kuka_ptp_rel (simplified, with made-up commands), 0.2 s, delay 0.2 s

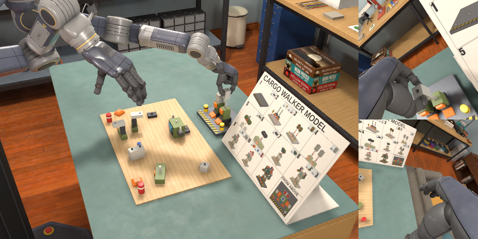R joints -66 83 51 102 -71 -97 -26, 483 -61 411, 0 0 -100, 100 0 0, 96, tips 15 -12 123, 21 106 124, 4 106 125, -13 107 122, -28 104 102. L joints 38 70 -73 43 35 -60 53, 691 428 151, 2 1 -100, -76 -65 -2, 8, tips 15 -30 124, 16 -62 126, 6 -45 62, -10 -42 56, -22 -42 51. Torso joints 698. Base. Camera 828 -809 914, -20 78 -59, 97 25 -1

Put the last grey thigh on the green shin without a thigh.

L: PTP_REL {A1 -0.24, A2 -0.22, A3 -0.03, A4 -0.23, A5 -0.36, A6 -0.09, A7 0.72}
L: GRIP(0.0)
L: SET_ring({ring_x 0.4, ring_y -1.1, ring_z -0.6})
